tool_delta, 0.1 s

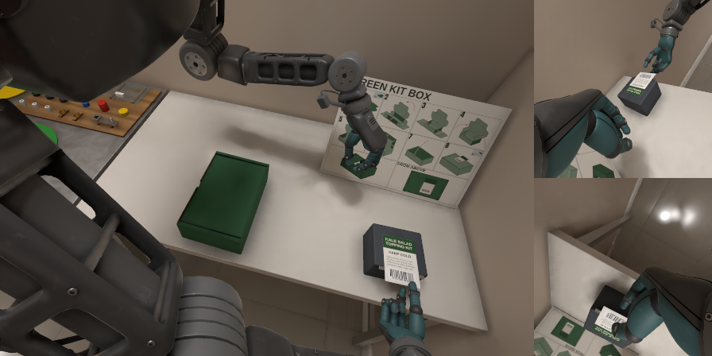R 338 574 151, 37 0 93, 0 100 0, 14, tips 15 26 124, 15 67 125, 6 43 74, -10 40 66. L 251 489 429, -4 100 -5, -75 0 66, 6, tips 15 -36 124, 21 -57 125, 4 -57 125, -13 -58 122. Base. Camera 1455, 5 79 61, 100 -7 0

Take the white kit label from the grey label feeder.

R499502514499500500501t500500500i501500500m500500499r500500500 L500500500500500500499t500500500i500500500m500500500r500500500
